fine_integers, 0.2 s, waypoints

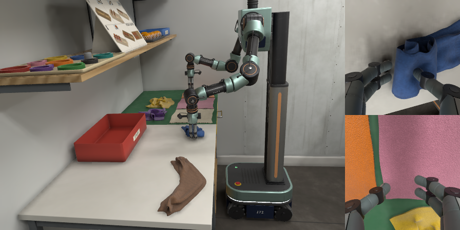R 483 -233 107, 0 0 -100, -1 100 0, 40, tips 0 -29 146, 12 28 147, -12 28 147. L 399 483 24, -1 -27 -96, -5 -96 27, 35, tips 0 27 146, 12 -25 147, -12 -26 147. Base. Camera 243 1911 630, 18 -93 -32, -98 -16 -7
48263,-23309,10706,141,-31408,6,3958,0,-2881,14564,1151,2767,14673,-1151,2806,14654,39936,48278,2401,28645,-721,-64,3484,0,2660,14556,1152,-2502,14675,-1151,-2566,14656,0,0,0

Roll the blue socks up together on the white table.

48269,-23308,10716,141,-31408,-11,3947,0,-2893,14561,1151,2759,14642,-1152,2752,14624,39902,48054,2382,28165,-707,-88,2506,0,2159,14556,1152,-2002,14675,-1152,-2066,14656,2,-3,0
